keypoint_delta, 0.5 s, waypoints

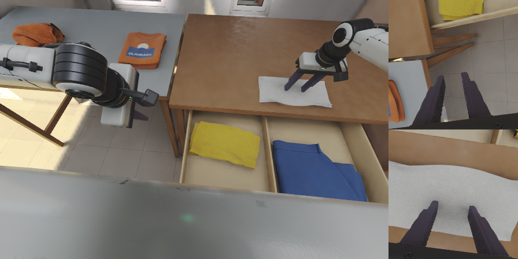R 410 499 482, 3 97 22, -99 0 11, 55. L -151 405 297, 5 91 40, -10 40 -91, 31. Base. Head 6 60. Camera 671, 0 87 50, 100 0 0

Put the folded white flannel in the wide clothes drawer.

R500515501495500501505500500
